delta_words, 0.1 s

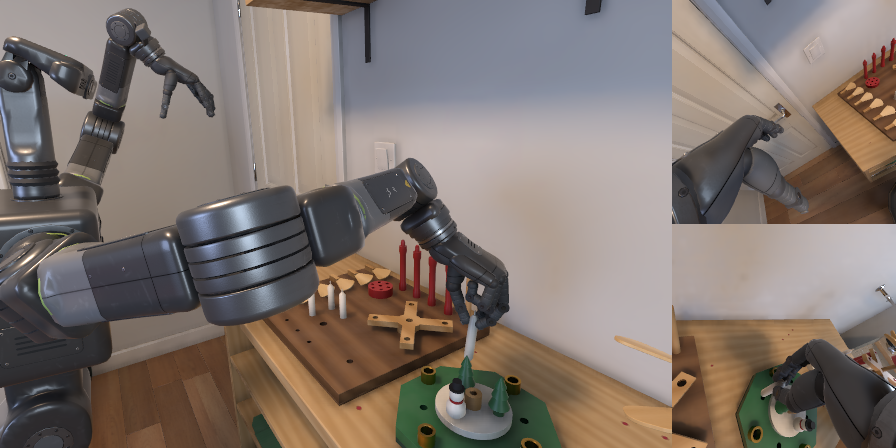R 196 305 535, 0 100 0, 95 0 -32, 4, tips 16 35 124, 24 53 126, 7 55 125, -10 43 56, -22 41 51. L -377 -15 1044, 0 100 0, -86 0 -52, 96, tips 15 12 123, 21 -106 124, 4 -106 125, -13 -107 122, -28 -104 102. Base. Camera 437, -1 27 96, 100 4 0

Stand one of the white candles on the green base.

R right 37 down 1 near 28 tipaway 0 close 4t501512496i498494498m500494497r500500500l501500500 L right 0 tipaway 0 B500500500
